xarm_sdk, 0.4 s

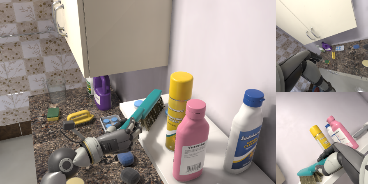R 425 -601 1421, 100 3 -6, 4 -96 26, 12, tips 13 23 105, 17 43 105, 3 51 106, -11 43 103, -23 44 92. L 431 -20 1550, 0 0 -100, -100 0 0, 81, tips 13 10 103, 18 -89 104, 3 -89 105, -11 -90 102, -24 -88 86. Camera -138 -871 1877, 79 35 -50, 41 -91 1
right.set_servo_cartesian([424.6, -601.2, 1421.2, 102.7, -74.6, 79.2])
right.set_gripper_position(122)
right.move_thumb(13.1, 22.9, 104.5)
right.move_index(17.4, 43.5, 104.7)
right.move_middle(2.6, 50.7, 105.6)
right.move_ring(-11.4, 43.0, 102.6)
right.move_little(-22.9, 43.7, 92.0)
left.set_servo_cartesian([431.3, -20.1, 1549.7, -180.0, 0.0, -90.0])
left.set_gripper_position(850)
left.move_thumb(12.6, 10.3, 103.3)
left.move_index(17.8, -89.0, 104.3)
left.move_middle(3.3, -89.5, 105.3)
left.move_ring(-10.6, -90.1, 102.1)
left.move_little(-23.6, -87.9, 85.7)

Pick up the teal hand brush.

right.set_servo_cartesian([424.6, -603.5, 1421.0, 101.9, -76.6, 80.1])
right.set_gripper_position(0)
right.move_thumb(10.0, 41.4, 98.5)
right.move_index(17.1, 41.8, 104.0)
right.move_middle(3.7, 38.7, 99.6)
right.move_ring(-9.5, 38.4, 100.6)
right.move_little(-22.8, 43.7, 92.1)
left.set_servo_cartesian([431.2, -19.8, 1549.8, -180.0, 0.0, -89.9])
